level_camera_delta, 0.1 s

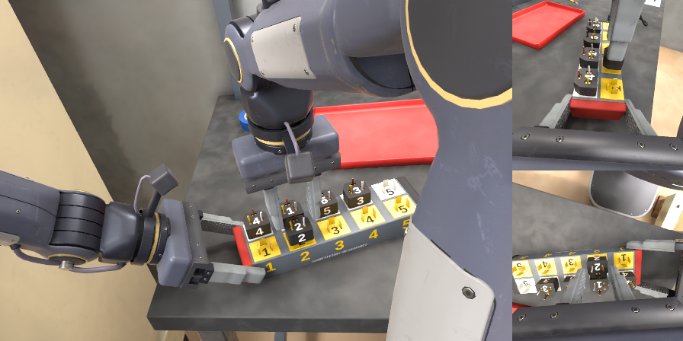R -19 404 394, -1 100 0, -97 -1 -25, 37. L -92 464 393, 80 57 20, 24 0 -97, 75. Camera 489, -11 63 77, 99 17 0

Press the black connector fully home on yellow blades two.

R500501501500500500486 L500504500500500501490
